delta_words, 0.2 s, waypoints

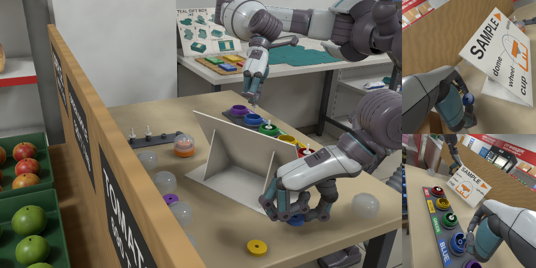R 163 400 1074, -5 99 -10, -42 -11 -90, 0, tips 24 46 133, 28 67 135, 9 56 79. L 180 447 566, -4 100 0, 100 4 8, 15, tips 24 -33 133, 26 -82 135, 9 -55 79. Base. Camera 477, 1 43 90, 100 -1 0

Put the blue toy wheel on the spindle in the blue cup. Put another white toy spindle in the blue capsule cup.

R left 2 down 9 open 1t501504498i500496498m500499501 L right 0 close 15t501488495i502514495m500500500 B500500500
